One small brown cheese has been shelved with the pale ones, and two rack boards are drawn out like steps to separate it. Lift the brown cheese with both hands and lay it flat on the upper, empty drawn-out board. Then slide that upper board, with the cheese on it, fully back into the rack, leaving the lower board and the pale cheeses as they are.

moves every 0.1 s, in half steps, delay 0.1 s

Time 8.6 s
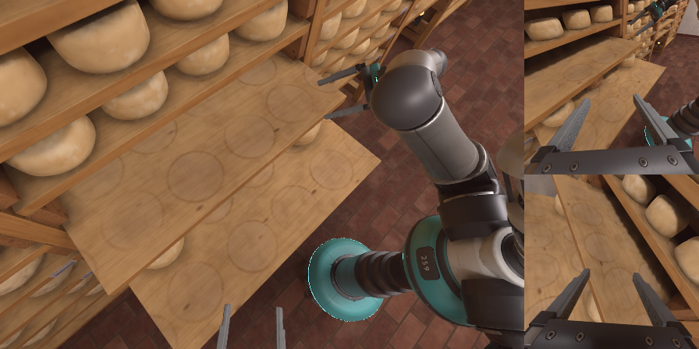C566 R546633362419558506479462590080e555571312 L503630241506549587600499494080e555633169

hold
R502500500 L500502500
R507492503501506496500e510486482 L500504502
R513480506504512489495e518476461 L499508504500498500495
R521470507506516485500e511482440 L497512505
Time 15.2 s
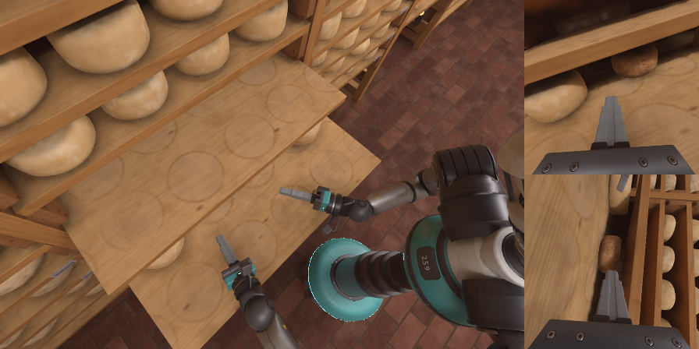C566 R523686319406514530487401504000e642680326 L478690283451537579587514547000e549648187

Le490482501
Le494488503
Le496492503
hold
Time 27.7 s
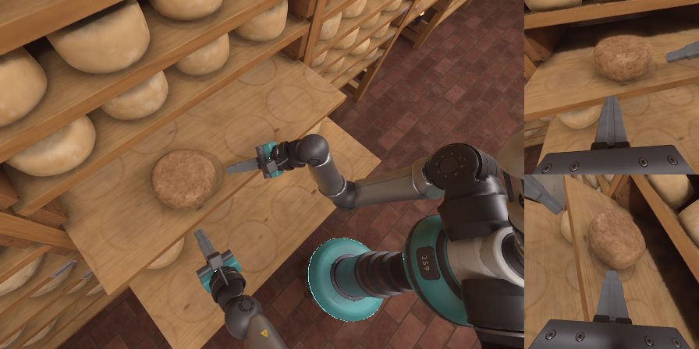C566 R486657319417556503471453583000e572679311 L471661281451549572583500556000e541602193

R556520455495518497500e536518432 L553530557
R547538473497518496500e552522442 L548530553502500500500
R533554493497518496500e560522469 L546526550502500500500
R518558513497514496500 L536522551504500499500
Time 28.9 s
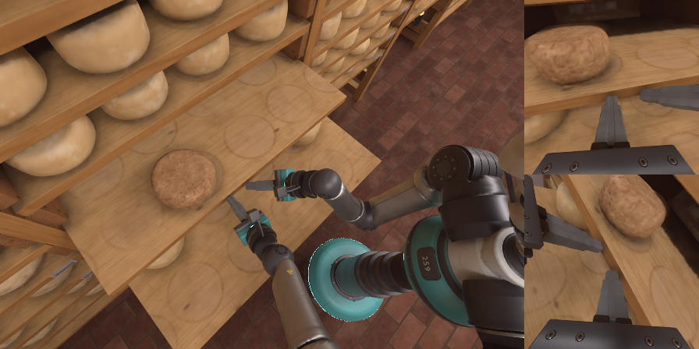C566 R498672316423561519489458590000e588686299 L486672306450547573582497557000e537607210

hold
R485500520500502502500 L486498512502498500500
R477498536501504504500e489498522 L473496522504496501500
R462498554501508508500 L457496537507494505500
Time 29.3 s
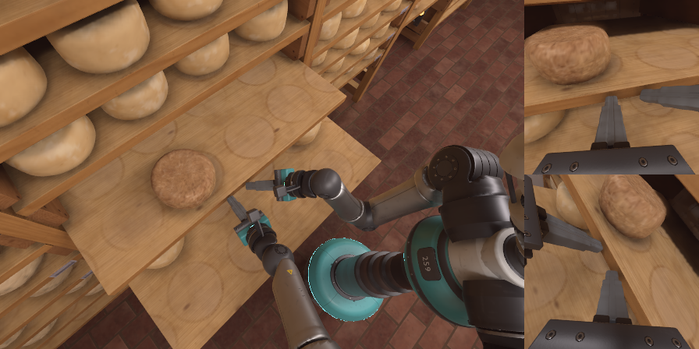C566 R498672316423562519489458590000e587686299 L486672306450547573582497558000e537607211

R446498571502514512500 L441496551507490507500
R434496585502518514500e472490500 L428498561509488509500
R431496591502520516500e467486495 L422500562514486510500
R428494598503522518500e467486511 L414502563516482512500
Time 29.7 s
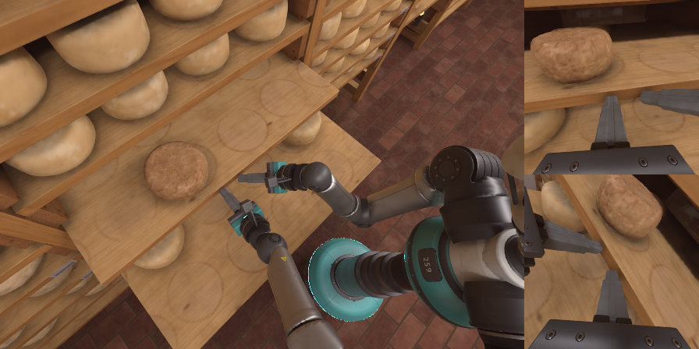C566 R491672323422558522494459591000e584685301 L479672314445542572579496562000e536613218

R424492602503522520500e461482510 L410504562514480514500
R426492602503522520500e458480500 L415504553512482512500
R433492595505522518500 L427502541509486509500
R439492590505522518500 L451506525505490505500
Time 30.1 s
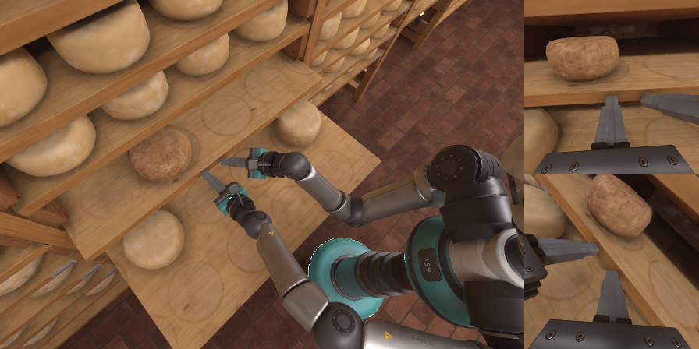C566 R477673337418550529508460591000e577682301 L464672327434529570572496570000e539629235

R435490595505522518500e457472510 L478510513
R433490595505522518500e452468505 L491510507500498500500
R439490590506518515500e456470515
R453490578506514513500
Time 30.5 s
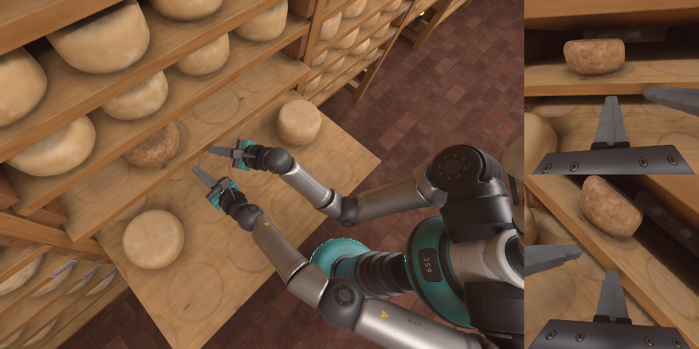C566 R467673347418543538520460590000e570678301 L459672330430525567569495573000e544636244

R464488568504512512500
R472488559e473480512
R478488554503510506500e477482507 L495506507
hold
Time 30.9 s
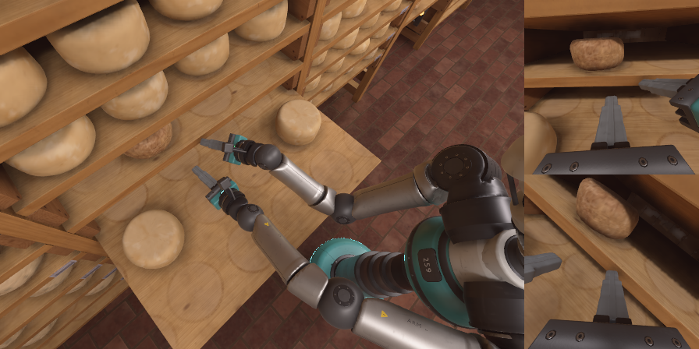C566 R462673352417539540525461589000e566675301 L459672330430525567568495573000e544636243

R485488547
hold
hold
R479488552
R474488554
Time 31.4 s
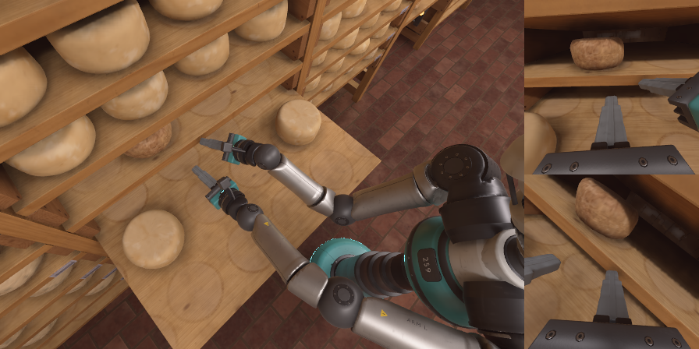C566 R461673352418540541525461588000e566675301 L459672330430525567568495573000e544636244

R495506507500500500510
R498506502500500500505
hold
hold
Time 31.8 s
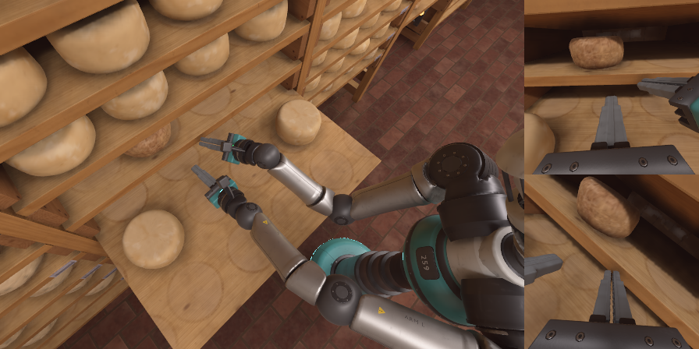C566 R461673353418540541525461589000e566675300 L458673331430526567568495573000e544636244

hold
R492500511
R487498522
R479496533
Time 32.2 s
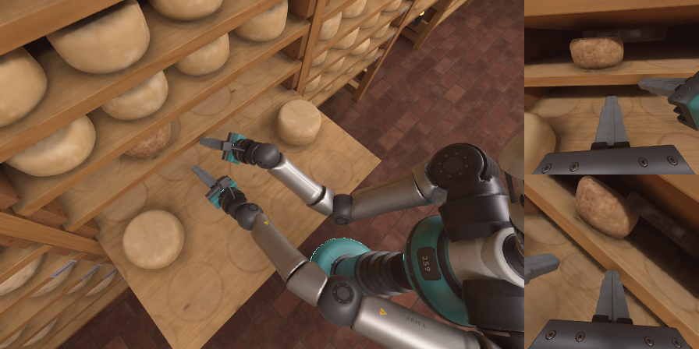C566 R461673353418540541525461589000e566674301 L459673330430525567568495573000e544636244

R474494544
R473494547
R493508507500500498500
hold
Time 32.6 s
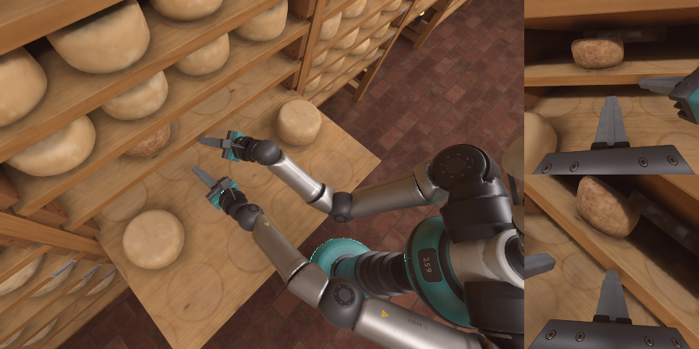C566 R461673354418542539523462590000e565674302 L459672330430525567568495573000e544636244

R495508505500500500500
hold
hold
hold
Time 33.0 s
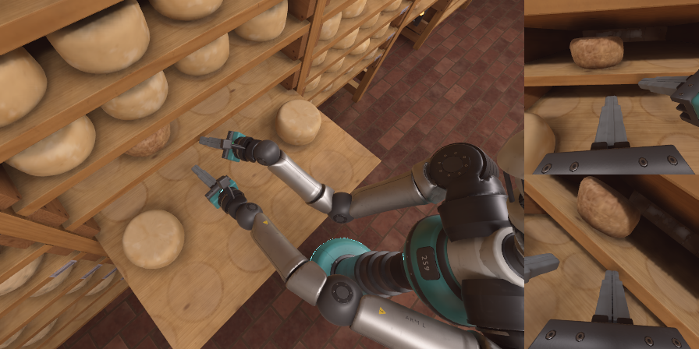C566 R461673354417541538523462590000e565674302 L458673330430526567568495573000e544636244

R509504495500502498500 L505500491500502498500
R525502480501502496540 L515496480497504496540
R543490465503498495540 L521490463495506497540
R557484463505496493540e535520475 L521486452493508495540
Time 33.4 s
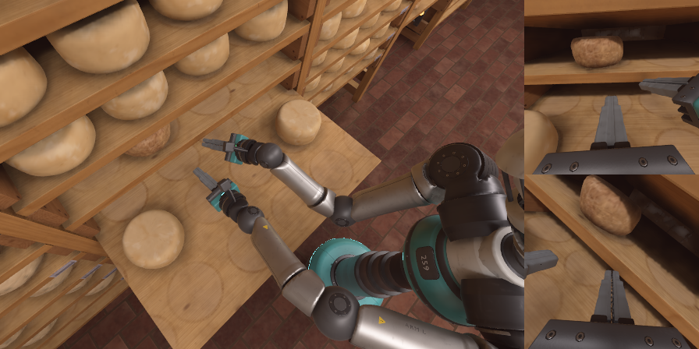C566 R464674351418542539522461589006e567675299 L461672327432528568570495571003e541633238

R564480468503494491540e532520483 L514482443493510493540
R567478472501492490540e527516488 L505476439493510493540
R564476478499492490540e519510493 L499476439493508495540
R555476486499492492540 L496476446495506495540
